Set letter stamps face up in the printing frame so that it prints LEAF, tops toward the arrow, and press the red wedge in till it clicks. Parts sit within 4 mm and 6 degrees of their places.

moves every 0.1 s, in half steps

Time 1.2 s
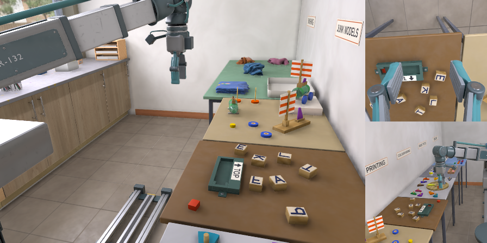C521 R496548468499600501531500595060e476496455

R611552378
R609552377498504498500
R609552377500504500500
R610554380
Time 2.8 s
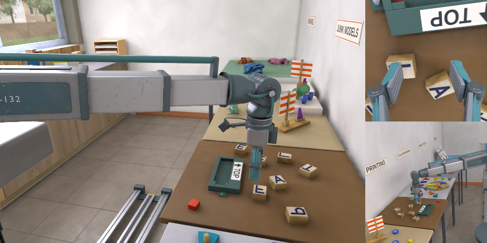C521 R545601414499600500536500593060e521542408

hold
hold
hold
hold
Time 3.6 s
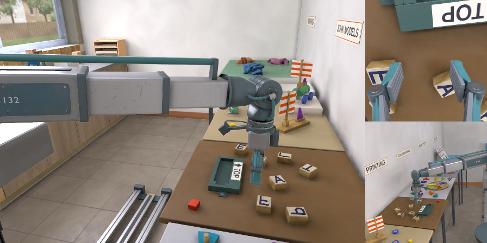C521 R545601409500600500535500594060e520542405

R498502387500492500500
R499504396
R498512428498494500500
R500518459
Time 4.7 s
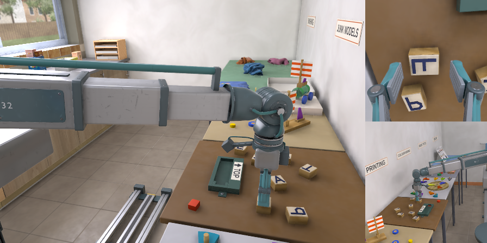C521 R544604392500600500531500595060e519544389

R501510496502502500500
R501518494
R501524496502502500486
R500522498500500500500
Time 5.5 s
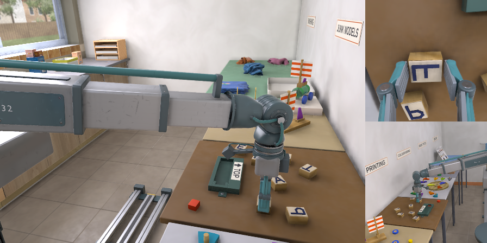C521 R544609392500600500532500595046e520548389

R500500500500500500486
hold
hold
hold
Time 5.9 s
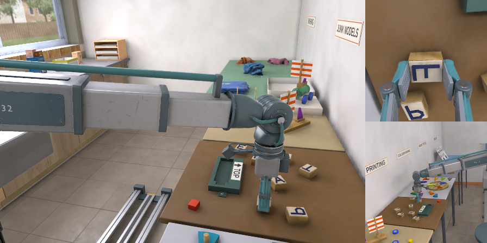C521 R544609392500600500532500595040e520548389

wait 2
R500490500
R500476500
R499452504500498500500
R496436511500492500500
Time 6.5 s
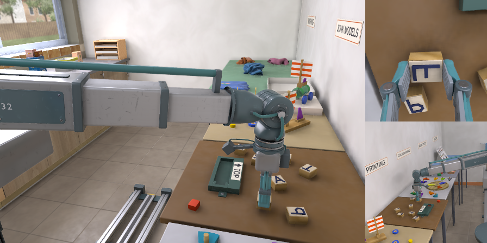C521 R544604392500600500531500595040e520545389

R489440534500470500500
R481456563500446500500
R472476598500416500500
R467490624500394500500
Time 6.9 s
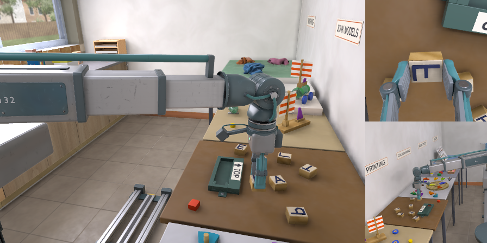C521 R541598402500600500501500600040e517539395

R461496639500380500500
R458498647500372500500
R458500649500370500500
R458500649500372500500
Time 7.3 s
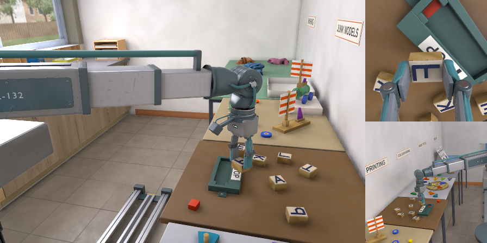C521 R535597425500600500438501578040e512538415

R462500637500382500500
R465502620502396500500
R474514587502424500500
R485526554502452500500
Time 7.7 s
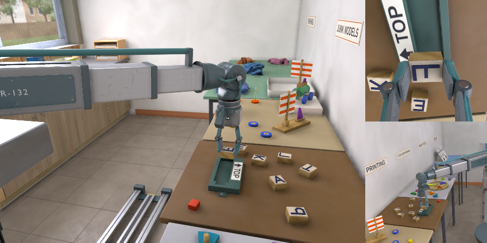C521 R530598443500600500407500536040e507539431

R492532527500476500500
R498528512
R499520504
hold
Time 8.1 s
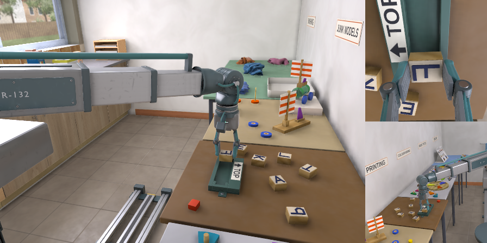C521 R529602445500600500404500529040e507543435

hold
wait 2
R500502500
R500506500
R502510502
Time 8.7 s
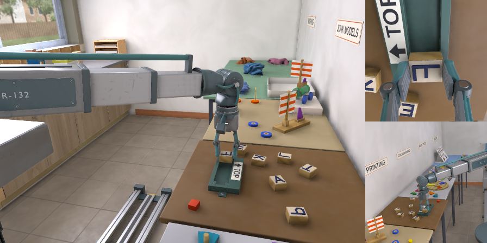C521 R529603445500600500404500529040e507543435

R502512502
R502514502
R502514502
R501514504
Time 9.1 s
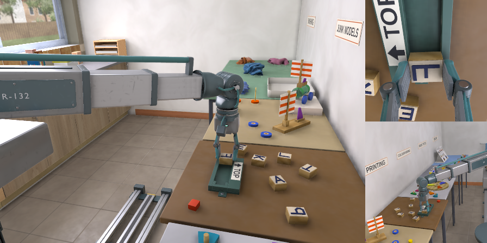C521 R530605445500600500404500529040e507545435

R502514502
R500512502
hold
hold
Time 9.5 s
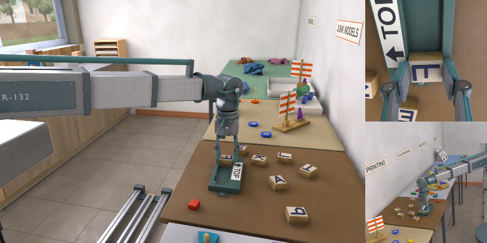C521 R530607446500600500404500529040e507547435

hold
R500502500500498502512
hold
hold
R500502500500500500500
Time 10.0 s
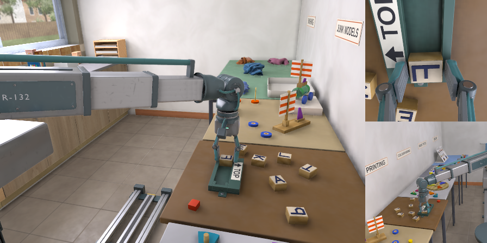C521 R530607446500600500404500528052e508547435

hold
hold
R500494500500500500508
R500482500
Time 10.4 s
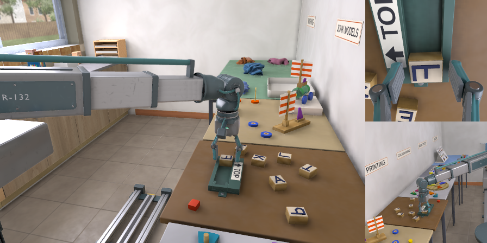C521 R530607446500600500404500528060e507547435

R502468498500502500500
R507462493500506500500
R520464480500522500500
R544476454500550500500
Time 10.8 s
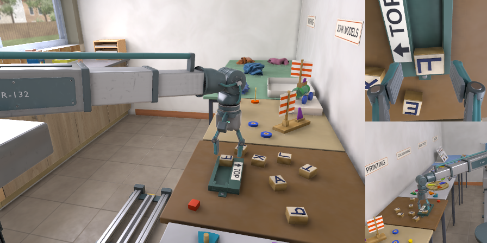C521 R531601444500600500406500534060e508542434

R572488427500580500500
R598496401500606500500
R613498386500622500500
R617500379500628500500
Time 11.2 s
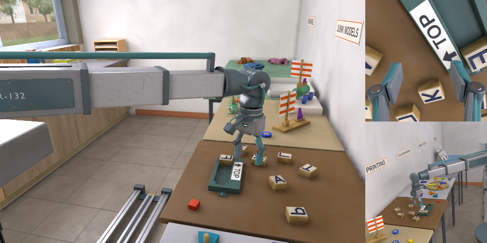C521 R546600429500600500438500579060e520541423

R609502387500620500500
R588510410500598500500
R562516437498570500500
R534524464498540498500
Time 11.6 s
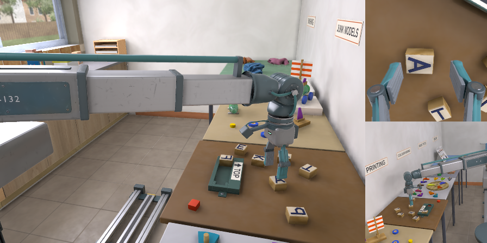C521 R559602416499600500485499599060e535542410

R516524483
hold
hold
R500504500500500500500
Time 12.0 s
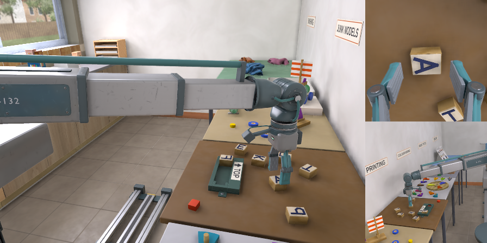C521 R561605414500600500490500600060e536545409

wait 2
R500500500
R500500500
R500504500
R500508500
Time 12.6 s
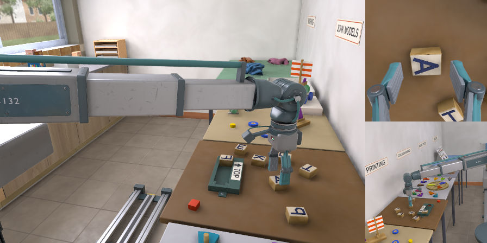C521 R561605414500600500490500600060e536545409

R500518500
R500522500500500500486
R500520500
R500514500
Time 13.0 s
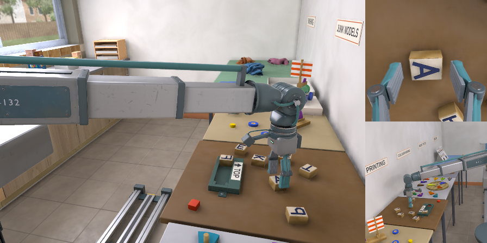C521 R561608414500600500490500600059e536548409

hold
R500504500
R500502500500500500485
hold
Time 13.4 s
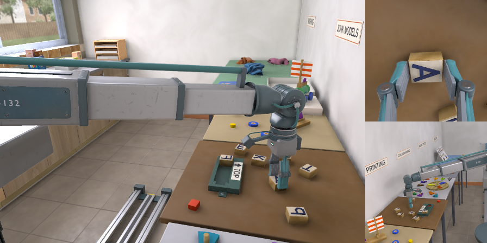C521 R561609414500600500490500600041e536548409

hold
hold
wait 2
R500490500
R500476502
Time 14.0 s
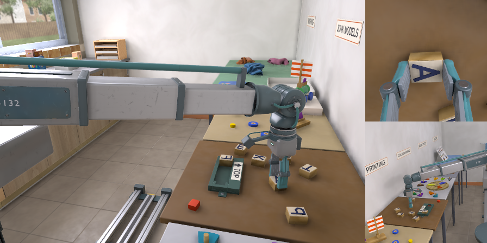C521 R561609414500600500490500600040e536548409

R498452502500502502500
R493434505500510502500
R481438512500532500500
R465456523500560500500
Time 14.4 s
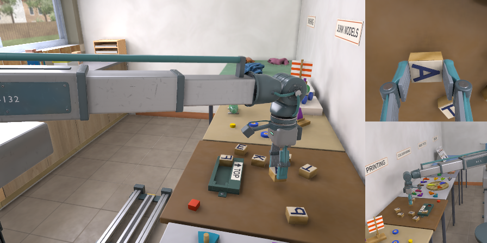C521 R560600415500600500495500600040e536541409

R446478536500588500500
R434490546500610500500
R425496550500624500500
R422498552502630500500
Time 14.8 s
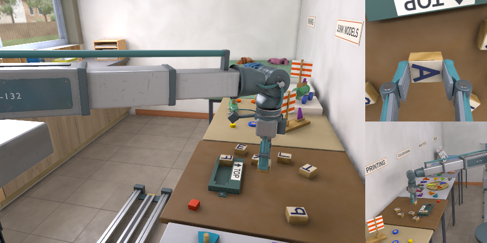C521 R551597421500600500546500589040e527539414

R422500553502632500500
R422500552502634500500
R422500553500634500500
R423500550500632500500
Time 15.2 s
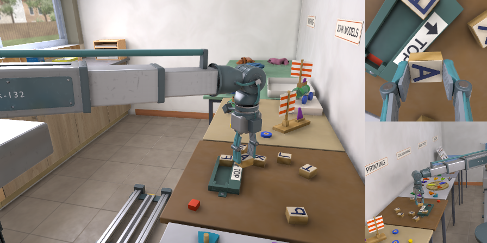C521 R538597429500600500593500536040e515538421

R429500547500618500500
R441502537502600500500
R460514527502568500500
R476524516502542500500
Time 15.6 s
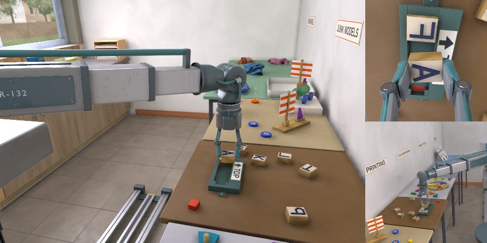C521 R528598436500600500598500480040e505539426

R490532508
R497530504
hold
R500510500
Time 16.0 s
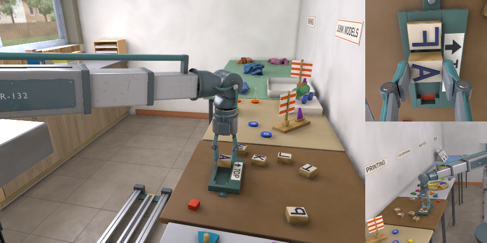C521 R527602437500600501596500472040e504543427

hold
hold
R500502500
R500504500498500500500
R502508502
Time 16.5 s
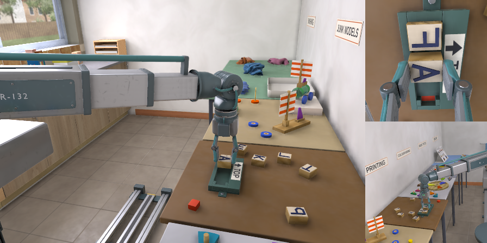C521 R527603437500600501596500472040e504543427

R502512502
R502514502
R502514502
R501514504
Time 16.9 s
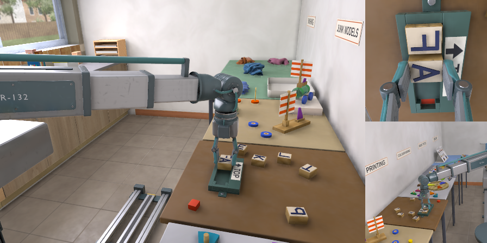C521 R527605437501600500596499472040e504545427

R502514502
R500512502
R500510500
hold
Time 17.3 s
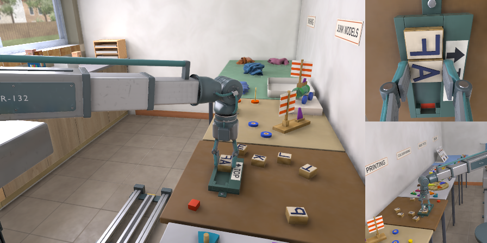C521 R527607438501600500596499472040e504547428

R500502500
hold
hold
R500502500500500500512
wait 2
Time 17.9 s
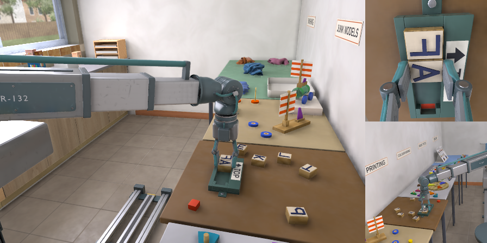C521 R527607438500600500596500472043e505547428

hold
hold
hold
R500496500500500500508
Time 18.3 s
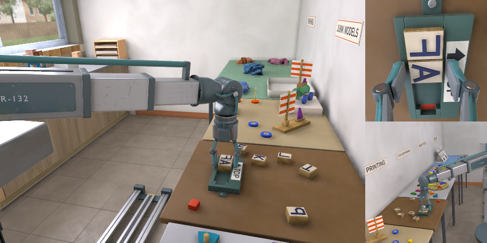C521 R527607438500600500596500472054e504547428

R500486500
R500472500
R502462502500498500500
R506462509500486500500
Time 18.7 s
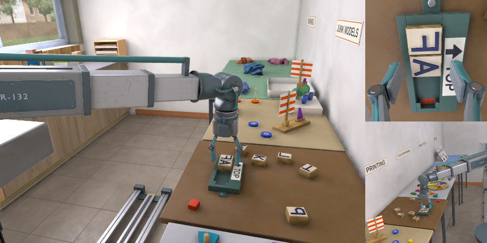C521 R527603438500600500596500472060e504544428

R517472526500466500500
R531486547500440500500
R545496568500412500500
R554500585500390500500
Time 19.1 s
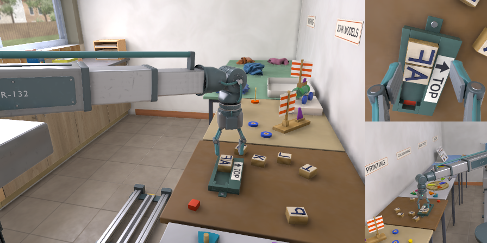C521 R532601445500600500600500505060e508541433

R559500594500378500500
R560500594500376500500
R559500592500380500500
R553502582500392500500
